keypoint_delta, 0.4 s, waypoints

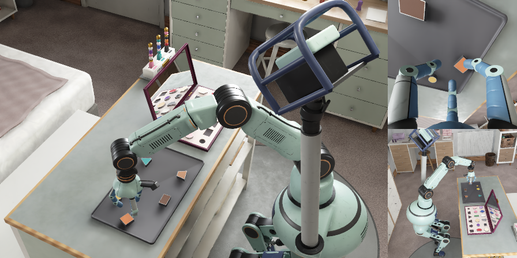R -188 1211 896, 0 100 1, -59 0 -81, 49, tips 0 -33 147, 29 16 146, -28 16 147. Base. Camera 1272, 2 69 72, 100 -2 0

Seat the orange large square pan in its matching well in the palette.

R486505473504501501495499497t500500500i499500500m500500500 B500500500
